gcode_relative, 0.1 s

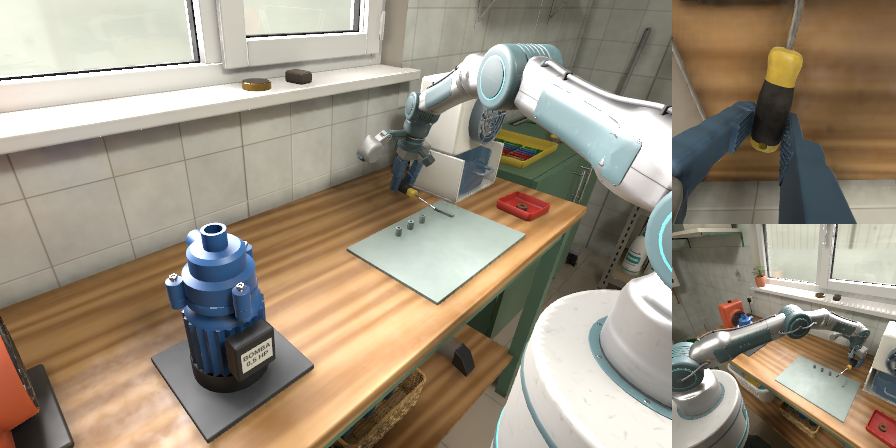R 833 -72 41, 21 10 -97, -11 99 8, 31. Base. Camera -127 487 539, 81 -31 -50, -35 -94 3

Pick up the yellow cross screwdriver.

G91 G1 X-1.4 Y0.4 Z5.0 A0.0 B0.0 C0.2 S21.4
